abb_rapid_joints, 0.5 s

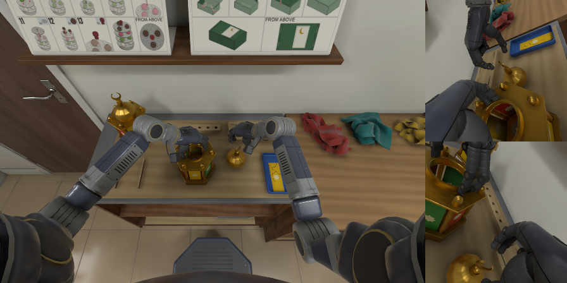R joints 24 18 -34 84 32 -68 -37, 510 -108 159, 0 0 -100, 71 70 0, 48, tips 15 15 124, 24 78 125, 6 78 125, -10 40 66, -22 39 60. L joints 49 36 -82 90 53 -62 -30, 464 72 182, 0 0 -100, -50 87 0, 73, tips 15 -3 124, 24 -90 126, 6 -91 125, -10 -43 56, -22 -42 51. Torso joints 821. Base. Head 0 57. Camera 104 0 818, 54 0 -84, 0 -100 0
T_ROB_R: MoveAbsJ [24.2,18.5,-34.0,83.6,31.8,-68.4,-37.1], vmax, fine, tool0;
T_ROB_R: g_MoveTo 48.1;
T_ROB_R: Set_thumb [15.0,15.2,124.3];
T_ROB_R: Set_index [23.7,78.3,125.2];
T_ROB_R: Set_middle [5.9,78.2,125.5];
T_ROB_R: Set_ring [-10.0,40.0,66.3];
T_ROB_R: Set_little [-21.6,39.0,59.7];
T_ROB_L: MoveAbsJ [49.2,36.2,-81.7,90.2,53.5,-62.1,-29.6], vmax, fine, tool0;
T_ROB_L: g_MoveTo 72.6;
T_ROB_L: Set_thumb [15.1,-3.0,124.4];
T_ROB_L: Set_index [24.2,-90.2,126.0];
T_ROB_L: Set_middle [6.3,-91.0,125.4];
T_ROB_L: Set_ring [-9.9,-43.1,56.0];
T_ROB_L: Set_little [-22.0,-42.0,51.0];
Set_torso [821.1];
Set_base [0.0,0.0,0.0];
Set_head [0.0,57.4];

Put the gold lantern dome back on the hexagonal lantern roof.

T_ROB_R: MoveAbsJ [24.1,18.5,-33.9,80.2,33.8,-66.1,-40.4], vmax, fine, tool0;
T_ROB_R: g_MoveTo 38.7;
T_ROB_R: Set_thumb [15.0,20.2,124.3];
T_ROB_R: Set_index [23.7,73.3,125.2];
T_ROB_R: Set_middle [5.9,73.1,125.5];
T_ROB_R: Set_ring [-10.0,40.0,65.6];
T_ROB_R: Set_little [-21.4,39.1,59.8];
T_ROB_L: MoveAbsJ [48.9,36.3,-81.6,90.0,53.5,-62.0,-29.7], vmax, fine, tool0;
T_ROB_L: g_MoveTo 58.7;
T_ROB_L: Set_thumb [15.6,-10.5,124.4];
T_ROB_L: Set_index [23.7,-86.7,126.0];
T_ROB_L: Set_middle [6.3,-87.4,124.8];
T_ROB_L: Set_ring [-10.2,-42.5,55.8];
T_ROB_L: Set_little [-21.6,-42.0,50.9];
Set_base [0.1,0.0,0.0];
